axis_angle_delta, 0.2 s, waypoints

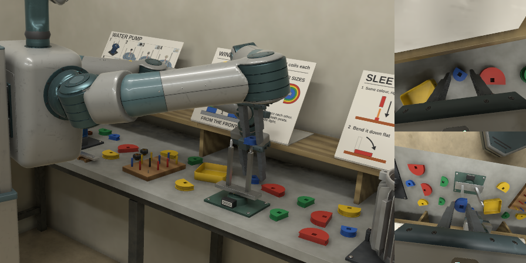R 594 -278 226, 28 8 -96, -26 97 0, 34. L 751 -133 31, 28 6 -96, 22 -98 0, 60. Base. Camera -483 -1404 707, 58 76 -29, 80 -60 5

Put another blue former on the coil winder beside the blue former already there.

right position: 0.0 -0.1 -1.6; rotation: -0.06 -0.29 0.95 0.1; gripper: 2.4
left position: 0.0 0.0 -1.4; rotation: -0.23 -0.81 -0.54 0.1
base: 0.0 0.0 0.0
